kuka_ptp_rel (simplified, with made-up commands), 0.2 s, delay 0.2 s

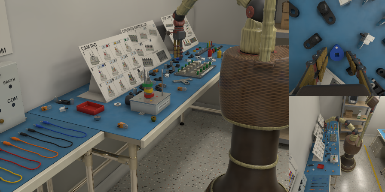R joints 41 60 19 49 0 53 93, 620 -506 29, -1 1 -100, -72 69 1, 52. Torso joints 281. Base. Camera -186 1684 615, 41 -84 -35, -90 -43 -2

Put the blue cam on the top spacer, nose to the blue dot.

PTP_REL {A1 0.00, A2 0.12, A3 -0.05, A4 -0.10, A5 0.00, A6 0.04, A7 -0.01}
